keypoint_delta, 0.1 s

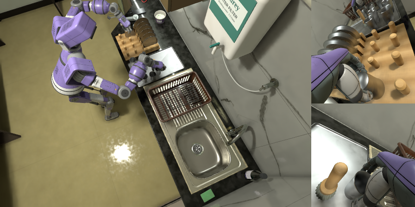R -9 1378 826, 0 100 0, 99 0 13, 68, tips 15 5 124, 24 88 125, 7 88 126, -10 40 66. L -293 1365 1229, 4 100 5, -80 0 60, 41, tips 15 -15 125, 23 -71 125, 7 -71 125, -10 -43 56. Base. Camera 2293, -2 94 35, 100 2 0

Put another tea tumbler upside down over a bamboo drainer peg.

R500500500519500503481500498t500511500i500488500m500488500r500500500 L500500500504500497496500503t500501500i500499500m500499500r500500500 B500500500
